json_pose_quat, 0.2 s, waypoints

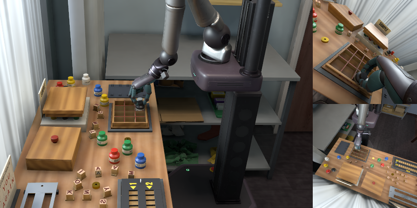R 383 83 866, 0 0 -100, 100 5 0, 18, tips 15 30 124, 23 63 125, 6 63 125, -10 42 56, -22 42 51. Base. Camera 465 1538 1693, -9 -86 -50, -100 8 5
{"arm": {"position": [0.383, 0.083, 0.866], "rotation": [0.001, 0.689, 0.725, 0.001], "gripper": 0.018, "thumb": [0.015, 0.030, 0.124], "index": [0.023, 0.063, 0.125], "middle": [0.006, 0.063, 0.125], "ring": [-0.010, 0.042, 0.056], "little": [-0.022, 0.042, 0.051]}, "base": [0.000, 0.000, 0.000]}

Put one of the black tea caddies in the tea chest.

{"arm": {"position": [0.383, 0.084, 0.857], "rotation": [0.001, 0.689, 0.725, 0.002], "gripper": 0.003, "thumb": [0.017, 0.046, 0.119], "index": [0.022, 0.054, 0.122], "middle": [0.006, 0.055, 0.122], "ring": [-0.011, 0.042, 0.056], "little": [-0.021, 0.042, 0.051]}}
